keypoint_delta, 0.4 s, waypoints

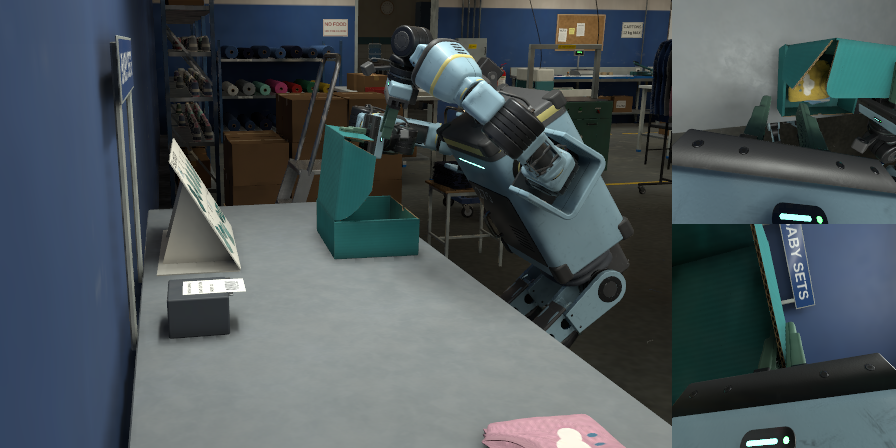R 23 219 1843, -78 -16 -60, 17 -98 4, 7. L 116 192 1666, -25 95 18, 0 -19 98, 34. Base. Camera 515, 0 24 97, 100 0 0

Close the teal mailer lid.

R491527498502466502513460505 L500500500 B500500500
